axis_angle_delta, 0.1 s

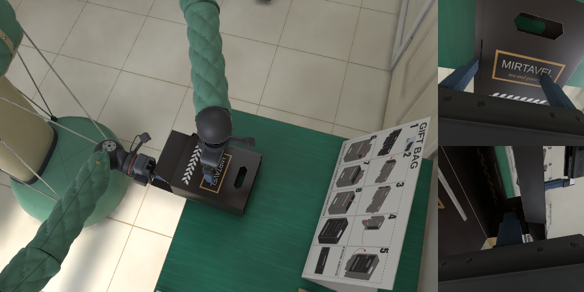R 684 -138 850, 99 -7 -14, 14 -1 99, 0. L 783 -62 889, 0 -2 -100, -7 -100 2, 110. Base. Camera 946 -470 1969, -14 38 -91, 96 27 -4

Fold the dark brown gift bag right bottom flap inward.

right position: -0.8 0.1 -0.1; rotation: -0.70 0.60 0.39 0.1; gripper: 0.0
left position: -0.1 0.0 -0.9; rotation: -0.32 0.86 0.39 0.1; gripper: 11.0
base: 0.0 0.0 0.0
